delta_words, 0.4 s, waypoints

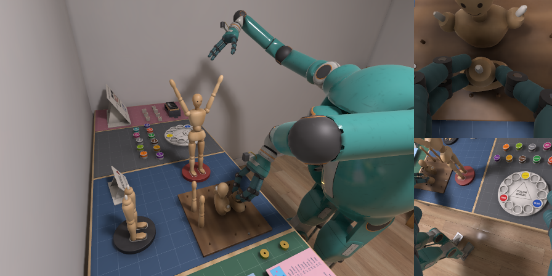R 78 165 1129, -40 67 -63, -65 28 71, 126, tips 0 -75 146, 12 74 147, -12 74 147. L 127 518 545, -54 78 -31, -35 13 93, 25, tips 0 21 146, 12 -20 147, -12 -22 147. Base. Camera 584, 2 49 87, 100 -4 0

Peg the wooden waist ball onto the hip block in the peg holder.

R right 0 L right 0 open 7t500504500i500496500m500496500 B500500500
